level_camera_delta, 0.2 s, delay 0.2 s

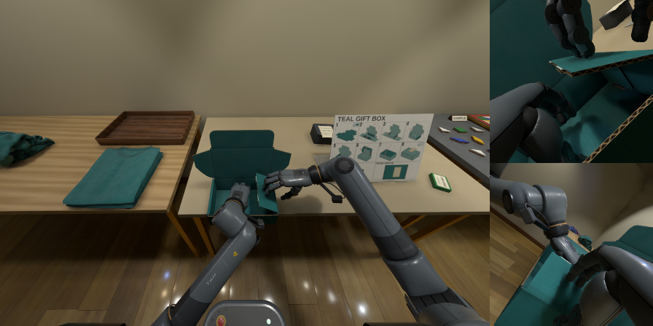R 112 495 338, -44 90 3, -90 -44 5, 53, tips 17 13 123, 27 81 124, 6 83 125, -16 85 121. L -4 570 357, 4 96 28, -15 29 -95, 58, tips 17 -9 124, 27 -84 125, 6 -84 125, -16 -84 121. Base. Head 0 45. Camera 1380, 0 70 71, 100 0 0

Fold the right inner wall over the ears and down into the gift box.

R486525517499500481506t501498500i500504501m500501500r500498500 L500514505502499500485t505494501i500500500m500500500r500500500 B500500500
